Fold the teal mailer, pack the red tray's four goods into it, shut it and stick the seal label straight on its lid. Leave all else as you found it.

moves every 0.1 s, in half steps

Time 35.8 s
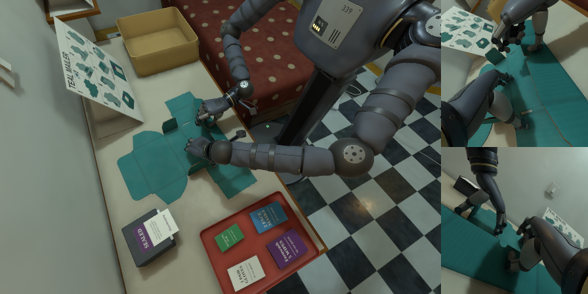C562 R489671366447578467433438459027t517518606i516577607m506543575r490540567l478539560e515638471 L490679339497600500568502426096t514513622i521394624m504388624r487393622l472396602e577608301

Rt502490499 Lm503508502
Lm503510503
Lm503511503
Lm502512503
Lm502513503
Rt503490500 Lt503496501m502514503
Li500501500m502515503
Lm502516504
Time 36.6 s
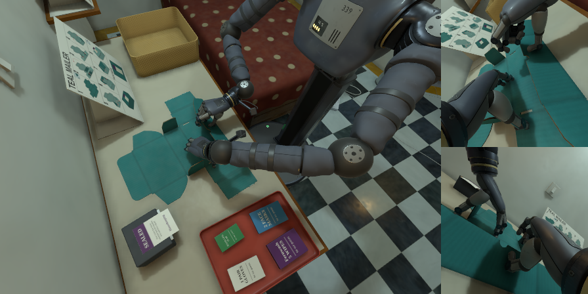C562 R489671366447578467433438459027t516518606i516577607m506543575r490540567l478539560e515638471 L490679339497600500567502426096t515513622i521394624m504389624r487393622l472396602e577608301

Lm503517504
Lm503518504
Lm503519504
R478544497 Lm503520504
R479526507505502493500 Lm503521503
R483502520512502481500t502487501i499503502e482480518 Li500499500
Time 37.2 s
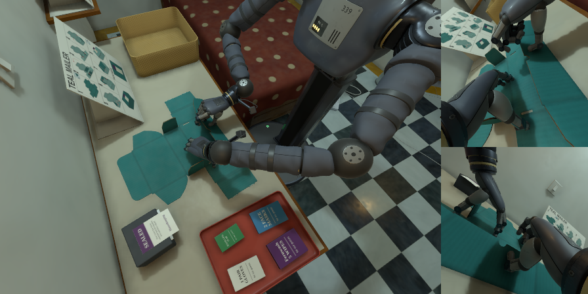C562 R488671368451582469430442458030t519515608i516577608m506543575r490540567l478539560e515638472 L490679339496600500567503426096t516514622i521395624m505390624r487393622l472396602e577608301

R502476529517502474500t500480508i499506509e473472519 Lm502522503
R527454530520500470500t498488506i499504506e474472513 Lt502493502m501522504
R533450542522492470500t497492506i500508511 Lt500493502m500522504
R525460558526480471500t498501506i500508509 Lm500522504
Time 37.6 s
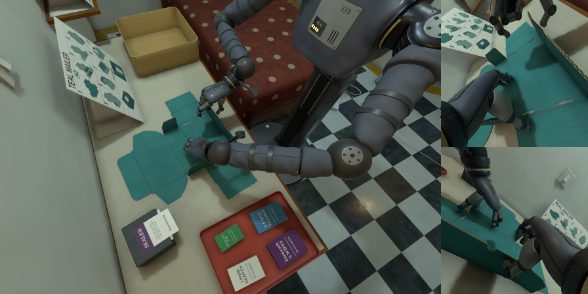C562 R494661377470593481422464448051t517499615i515586620m506543575r490540567l478539560e509631476 L489679339496600501567503426096t517516621i521394624m505391625r487393622l472396602e577608301

R515474572525470475500t498503508i500506508 Lt500492502m500523504
R508486582525464479500t499500508i500504503
R504492585525462481500i500506502 Lt499492501m500523503
R502492585523462481500t501499502i500505501 Lt499492502m500523503
